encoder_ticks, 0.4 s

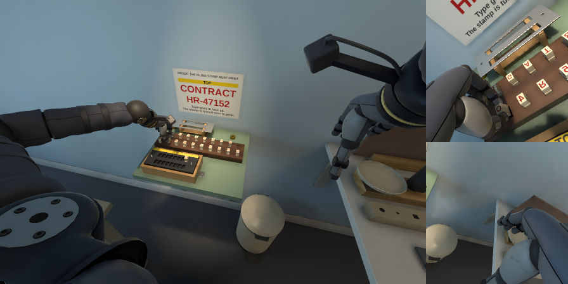R joints 117 27 -80 120 -95 99 -89, 424 -38 1128, 0 0 -100, 100 0 0, 96, tips 15 -12 123, 21 106 124, 4 106 125, -13 107 122, -28 104 102. L joints 64 89 -79 107 58 -48 48, 490 496 856, 0 0 -100, -96 -29 0, 3, tips 15 -34 124, 16 -60 126, 6 -44 69, -9 -40 61, -21 -40 55. Torso joints 636. Camera 121 43 1352, 62 38 -69, 52 -85 0
3384,2361,1137,3410,970,3174,1037,96,15,-12,123,21,106,124,4,106,125,-13,107,122,-28,104,102,2782,3062,1146,3260,2708,1507,2598,3,15,-34,124,16,-60,126,6,-44,69,-9,-40,61,-21,-40,55,636

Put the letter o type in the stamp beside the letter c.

3384,2361,1137,3410,970,3174,1037,96,15,-12,123,21,106,124,4,106,125,-13,107,122,-28,104,102,2800,3090,1189,3211,3049,1550,2062,0,16,-39,122,16,-54,124,6,-44,66,-10,-41,59,-21,-40,54,636
